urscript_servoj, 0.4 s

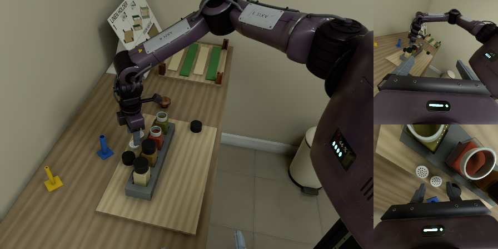R joints 84 58 -118 68 -58 9 85, 495 -466 64, 0 1 -100, -31 95 1, 53. L joints 25 52 -20 113 -67 41 -113, 396 67 370, -18 -97 -16, -89 9 44, 110. Torso joints 823. Camera 473 238 805, -16 -70 -70, -99 16 7
servoj([1.4672, 1.0046, -2.0638, 1.1807, -1.0039, 0.1615, 1.4895]) # right
rq_move(131) # right
servoj([0.4421, 0.9022, -0.3571, 1.9697, -1.1730, 0.7129, -1.9725]) # left
rq_move(0) # left
set_torso([0.823])

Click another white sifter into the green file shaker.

servoj([1.4546, 0.9981, -2.0618, 1.1745, -0.9943, 0.1606, 1.4925]) # right
